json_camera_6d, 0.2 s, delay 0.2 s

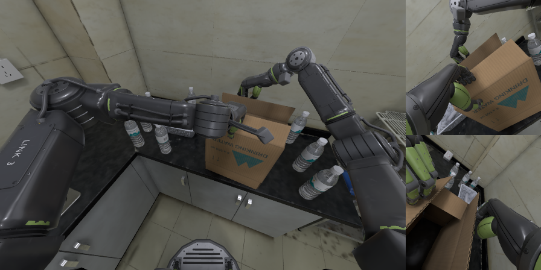R 174 -136 573, -12 65 75, -86 -45 25, 0, tips 11 42 122, 21 48 125, 4 51 126, -12 51 122, -27 52 109. L 112 -25 462, 18 44 88, -46 82 -32, 51, tips 15 -13 124, 21 -79 125, 4 -79 124, -13 -81 121, -27 -83 109. Base. Head 0 45. Camera 1443, 0 -70 -71
{"right": {"position": [0.174, -0.136, 0.573], "rotation": [-0.502, 0.612, -0.612, -0.856, -0.452, 0.250], "gripper": 0.000, "thumb": [0.011, 0.042, 0.122], "index": [0.021, 0.048, 0.125], "middle": [0.004, 0.051, 0.126], "ring": [-0.012, 0.051, 0.122], "little": [-0.027, 0.052, 0.109]}, "left": {"position": [0.112, -0.025, 0.462], "rotation": [0.868, 0.350, -0.352, -0.464, 0.824, -0.324], "gripper": 0.051, "thumb": [0.015, -0.013, 0.124], "index": [0.021, -0.079, 0.125], "middle": [0.004, -0.079, 0.124], "ring": [-0.013, -0.081, 0.121], "little": [-0.027, -0.083, 0.109]}, "base": [0.000, 0.000, 0.000], "head": [0.004, 0.786]}

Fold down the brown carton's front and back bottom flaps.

{"right": {"position": [0.172, -0.134, 0.572], "rotation": [-0.497, 0.610, -0.616, -0.858, -0.449, 0.248], "gripper": 0.000, "thumb": [0.012, 0.043, 0.122], "index": [0.022, 0.048, 0.125], "middle": [0.004, 0.050, 0.125], "ring": [-0.012, 0.050, 0.122], "little": [-0.028, 0.052, 0.109]}, "left": {"position": [0.112, -0.025, 0.471], "rotation": [0.869, 0.348, -0.352, -0.464, 0.822, -0.332], "gripper": 0.059, "thumb": [0.015, -0.014, 0.124], "index": [0.021, -0.085, 0.125], "middle": [0.004, -0.090, 0.126], "ring": [-0.013, -0.081, 0.121], "little": [-0.027, -0.083, 0.109]}, "base": [0.000, 0.000, 0.000], "head": [0.003, 0.786]}
